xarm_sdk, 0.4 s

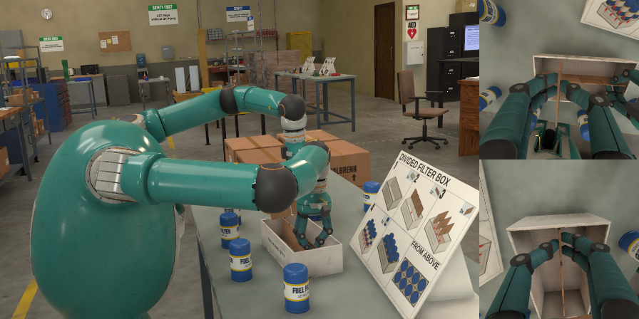R 467 -149 69, -5 1 -100, -99 -10 5, 0, tips 0 -6 145, 12 9 146, -12 9 146. L 481 2 171, 7 7 -100, 11 -99 -6, 0, tips 0 8 145, 12 -7 146, -12 -7 146. Base. Camera 120 -1267 576, 15 96 -23, 98 -17 -7
right.set_servo_cartesian([467.1, -149.3, 69.1, 177.0, 0.8, -84.1])
right.set_gripper_position(0)
right.move_thumb(0.0, -6.4, 145.2)
right.move_index(11.5, 8.8, 146.3)
right.move_middle(-11.5, 8.8, 146.0)
left.set_servo_cartesian([481.3, 2.4, 171.0, -176.5, -4.2, 6.0])
left.set_gripper_position(0)
left.move_thumb(0.0, 7.6, 144.7)
left.move_index(11.5, -7.2, 146.0)
left.move_middle(-11.5, -7.3, 146.2)
base.move(0.0, 0.0, 0.0)

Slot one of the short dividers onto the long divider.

right.set_servo_cartesian([466.8, -149.5, 67.1, 176.9, 0.8, -84.1])
right.move_thumb(0.0, 3.4, 140.8)
right.move_index(11.5, 1.7, 143.9)
right.move_middle(-11.5, 0.9, 143.1)
left.set_servo_cartesian([478.9, 8.3, 162.8, -175.9, -4.1, 6.4])
left.move_thumb(0.0, -5.1, 138.2)
left.move_index(11.5, 3.2, 141.3)
left.move_middle(-11.5, 3.2, 141.4)
base.move(0.1, 0.2, 0.0)
